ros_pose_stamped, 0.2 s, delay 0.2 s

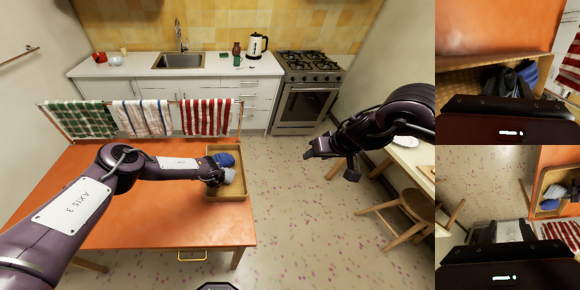R 500 -325 1175, 43 0 -90, 1 100 0, 51. L 630 10 890, 63 0 -78, 78 -1 63, 44. Base. Head 0 46. Camera 137 -3 1605, 69 0 -72, 0 -100 0
right_pose: {position: {x: 0.4997, y: -0.3254, z: 1.1751}, orientation: {x: 0.003, y: 0.976, z: 0.001, w: 0.219}}
right_gripper: {position: 0.0505}
left_pose: {position: {x: 0.6300, y: 0.0099, z: 0.8896}, orientation: {x: 0.669, y: 0.665, z: 0.235, w: 0.236}}
left_gripper: {position: 0.0440}
base: {forward: 0.0000, left: 0.0000, turn_left: 0.000}
head: {pan: 0.000, tilt: 0.800}

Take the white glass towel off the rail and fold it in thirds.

right_pose: {position: {x: 0.4996, y: -0.3254, z: 1.1752}, orientation: {x: 0.003, y: 0.976, z: 0.001, w: 0.219}}
left_pose: {position: {x: 0.6189, y: 0.0166, z: 0.9237}, orientation: {x: 0.676, y: 0.669, z: 0.219, w: 0.216}}
base: {forward: 0.0000, left: 0.0001, turn_left: 0.000}
